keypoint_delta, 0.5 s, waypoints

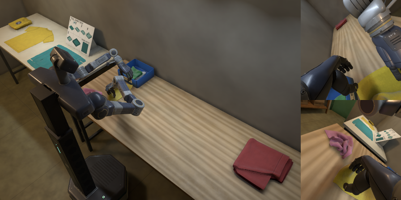R -404 1440 1571, 0 100 0, -74 0 68, 46, tips 15 16 125, 21 78 126, 4 78 125, -13 78 122, -27 80 109. L -285 1367 1683, 1 100 0, -79 1 61, 47, tips 15 -16 124, 21 -77 125, 4 -78 125, -13 -78 122, -27 -80 110. Base. Camera 2305, -4 69 72, 100 6 0

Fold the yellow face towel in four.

R494545509504500496497500502t500500500i500500500m500500500l500500500 L500500500504500497496500503t500500500i500501500m500501500r500500500l500500500 B500500500
